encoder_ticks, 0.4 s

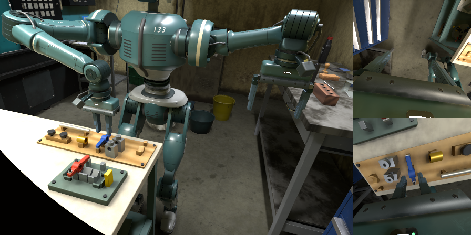R joints 98 23 -110 114 -90 71 -91, 364 -50 74, 0 1 -100, 0 -100 -1, 30. L joints 4 104 6 104 106 -96 15, 357 468 251, 0 0 -100, 0 -100 0, 110. Torso joints 388. Base. Camera 936 335 488, -86 -19 -47, -26 96 7
3163,2315,795,3343,1026,2859,1013,30,2092,3234,2119,3235,3258,955,2224,110,388,0,0,2048

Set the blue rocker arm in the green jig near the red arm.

3149,2311,786,3338,1011,2850,1015,30,2091,3234,2119,3235,3258,955,2224,110,388,0,0,2048
